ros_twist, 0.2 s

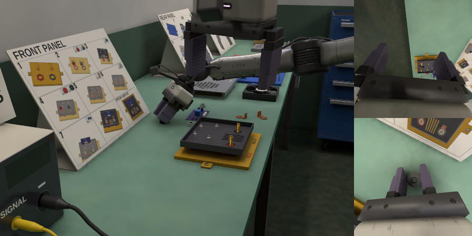R 700 -457 24, 59 23 -77, 36 -93 0, 29. L 547 114 294, 1 -5 -100, 87 -49 4, 94. Camera 585 619 410, 6 -94 -34, -100 -7 0

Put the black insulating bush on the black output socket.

right_twist: {linear: {x: 0.000, y: -0.001, z: 0.041}, angular: {x: 0.00, y: 0.00, z: 0.00}}
right_gripper: {position: 0.021}
left_twist: {linear: {x: 0.000, y: 0.000, z: 0.000}, angular: {x: 0.00, y: 0.00, z: 0.00}}
left_gripper: {position: 0.094}
